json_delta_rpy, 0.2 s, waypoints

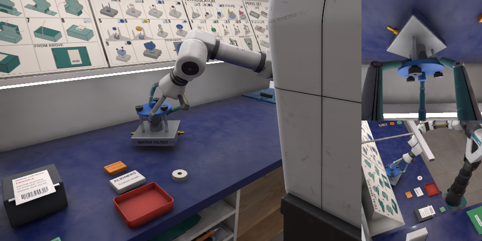R 675 -158 134, 72 0 -69, 35 86 37, 49, tips 0 -36 196, 27 6 197, -24 16 199. Base. Camera -56 272 408, 75 -56 -35, -60 -80 -2

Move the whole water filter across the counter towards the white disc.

{"arm": {"position": {"x": -60.9, "y": 0.0, "z": 5.5}, "rotation": {"roll": -0.6, "pitch": 0.5, "yaw": -0.2}, "grip": 0.19, "thumb": {"thumb_x": 0.0, "thumb_y": 30.4, "thumb_z": -6.9}, "index": {"index_x": -43.8, "index_y": -16.8, "index_z": -17.7}, "middle": {"middle_x": 41.2, "middle_y": -27.1, "middle_z": -21.2}}, "base": {"forward": 0.4, "left": 0.3, "turn_left": 0.0}}
